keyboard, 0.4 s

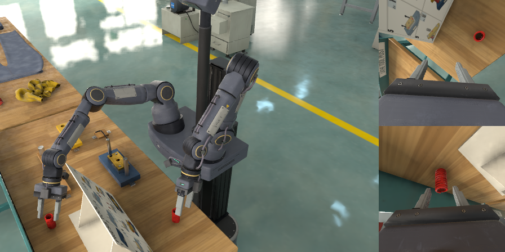R -523 1022 829, -9 82 -56, 99 0 -16, 54. L -5 906 777, -17 91 -39, 41 42 81, 70. Base. Camera 1087, 1 58 81, 100 -2 0

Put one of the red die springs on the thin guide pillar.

R> a1 f16
